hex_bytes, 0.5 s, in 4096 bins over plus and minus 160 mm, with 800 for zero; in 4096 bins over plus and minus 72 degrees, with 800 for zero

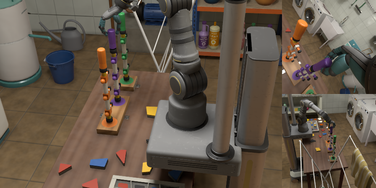R -149 696 1407, 0 100 1, -100 0 -10, 31, tips 13 17 105, 20 61 106, 6 61 105. Base. Camera 1069, -3 58 81, 100 4 0

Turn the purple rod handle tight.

7FD7FC7FB8027FF2C89C7800800800800800800800800800800800800
